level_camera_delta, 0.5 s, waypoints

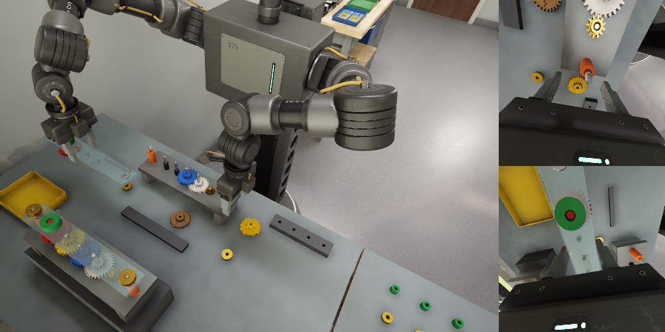R -400 610 596, 0 100 0, 51 0 86, 49. L 9 685 510, 0 100 0, 53 0 85, 74. Base. Camera 774, 5 73 68, 100 -7 0

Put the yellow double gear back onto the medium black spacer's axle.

R500499500500500500490 L548534471499498499500 B500500500
